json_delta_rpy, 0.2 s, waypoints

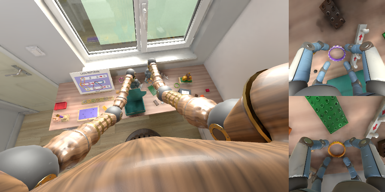R 755 -234 788, 0 0 -100, 85 53 0, 76, tips 0 -49 178, 46 0 179, 0 46 179, -46 0 179. L 673 -19 789, 0 0 -100, 32 -95 0, 76, tips 0 47 179, 48 0 179, 0 -48 179, -48 0 179. Base. Camera 98 -15 1795, 42 -9 -90, -22 -98 0

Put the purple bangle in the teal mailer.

{"right": {"position": {"x": -0.2, "y": 0.8, "z": -10.6}, "rotation": {"roll": 0.0, "pitch": -0.2, "yaw": 0.0}, "grip": 0.35, "thumb": {"thumb_x": 0.0, "thumb_y": 3.6, "thumb_z": 0.8}, "index": {"index_x": -3.4, "index_y": 0.0, "index_z": 0.8}, "middle": {"middle_x": 0.0, "middle_y": -3.5, "middle_z": 0.8}, "ring": {"ring_x": 3.5, "ring_y": 0.0, "ring_z": 0.8}}, "left": {"position": {"x": -0.5, "y": 0.6, "z": -11.1}, "rotation": {"roll": -0.1, "pitch": -0.2, "yaw": -0.1}, "grip": 0.34, "thumb": {"thumb_x": 0.0, "thumb_y": -6.0, "thumb_z": 0.0}, "index": {"index_x": -5.0, "index_y": 0.0, "index_z": 0.0}, "middle": {"middle_x": 0.0, "middle_y": 5.0, "middle_z": 0.0}, "ring": {"ring_x": 5.0, "ring_y": 0.0, "ring_z": 0.0}}, "base": {"forward": 0.0, "left": 0.1, "turn_left": 0.0}}
